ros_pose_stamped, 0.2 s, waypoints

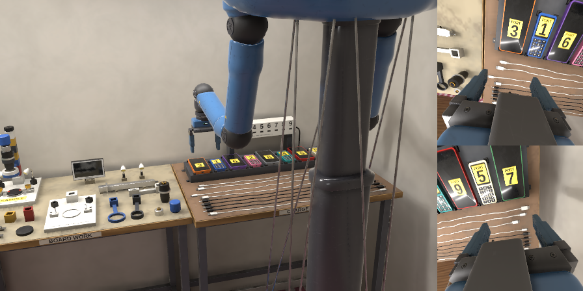R 480 -331 980, 0 0 -100, 0 -100 0, 94. L 475 269 980, 1 1 -100, 0 -100 -1, 94. Base. Camera -1208 626 1608, 91 -22 -34, -25 -97 -3
right_pose: {position: {x: 0.4802, y: -0.3309, z: 0.9800}, orientation: {x: 1.000, y: 0.000, z: -0.001, w: 0.000}}
right_gripper: {position: 0.0940}
left_pose: {position: {x: 0.4750, y: 0.2692, z: 0.9804}, orientation: {x: -1.000, y: 0.000, z: -0.003, w: 0.003}}
left_gripper: {position: 0.0940}
base: {forward: 0.0000, left: 0.0000, turn_left: 0.000}

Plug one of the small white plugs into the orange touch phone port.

right_pose: {position: {x: 0.4792, y: -0.3310, z: 0.9805}, orientation: {x: 1.000, y: 0.000, z: 0.000, w: 0.000}}
left_pose: {position: {x: 0.4740, y: 0.2691, z: 0.9810}, orientation: {x: -1.000, y: 0.000, z: -0.003, w: 0.003}}
base: {forward: 0.0076, left: 0.0000, turn_left: 0.002}
